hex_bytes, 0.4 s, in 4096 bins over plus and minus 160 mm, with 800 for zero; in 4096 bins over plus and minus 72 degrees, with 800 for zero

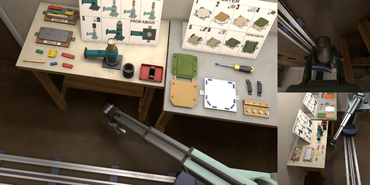R -17 1551 385, 33 90 -29, 46 12 88, 41. Base. Camera 1860, 7 92 39, 100 -7 0

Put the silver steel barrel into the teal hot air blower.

65D7773B178995A7B8ABF800800800
